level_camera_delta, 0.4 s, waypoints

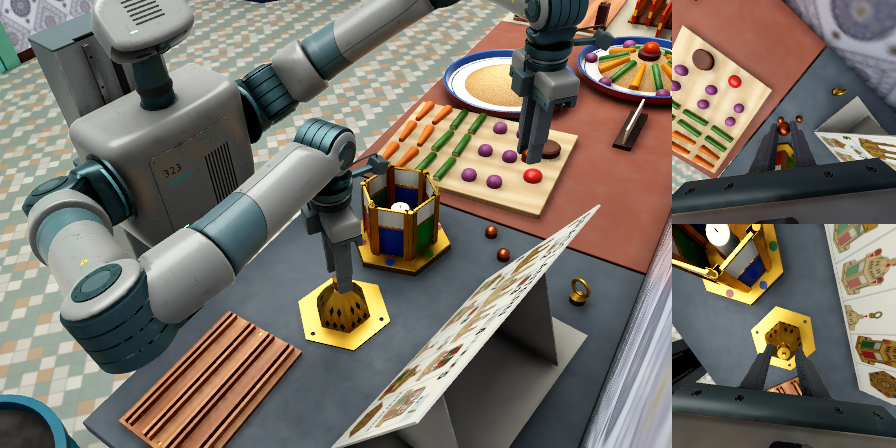R -51 703 648, 0 100 0, 35 0 -94, 42. L 291 597 818, 0 100 0, 23 0 -97, 22. Base. Camera 794, -5 67 74, 100 8 0

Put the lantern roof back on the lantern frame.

R500510500500500500500 L500500500500500500493 B500500500
